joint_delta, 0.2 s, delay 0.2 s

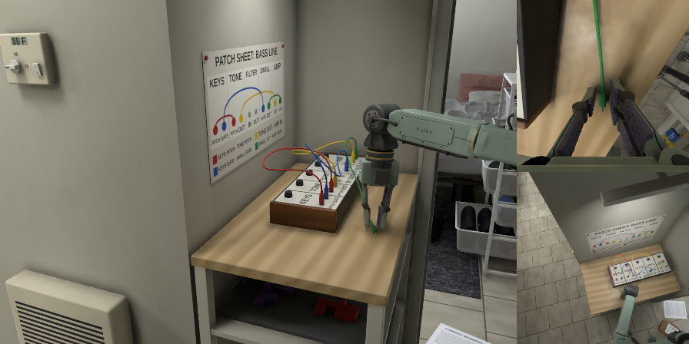R joints -119 101 81 123 81 94 39, 440 349 26, -3 9 -100, -70 -71 -4, 21. Torso joints 611. Base. Camera -147 1173 484, 74 -59 -32, -63 -78 -3

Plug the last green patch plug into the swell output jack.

R500494511502511494500500 B500500500
